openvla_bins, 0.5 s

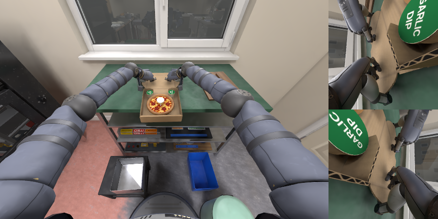R 76 -198 793, 26 14 96, -92 -25 29, 30, tips 18 16 107, 16 77 106, 6 44 74, -10 40 66, -22 39 60. L -127 -195 792, -27 15 95, -90 29 -31, 29, tips 18 -16 107, 16 -77 106, 6 -44 75, -10 -40 66, -22 -39 59. Base. Head 0 46. Camera 442, 0 -70 -72

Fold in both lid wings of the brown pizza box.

125 128 128 129 154 104 72 126 129 128 128 128 129 128 128 128 128 128 128 128 128 128 135 132 132 128 105 153 77 126 127 128 127 128 129 128 128 128 128 128 128 128 128 128 128 128 128 128 128
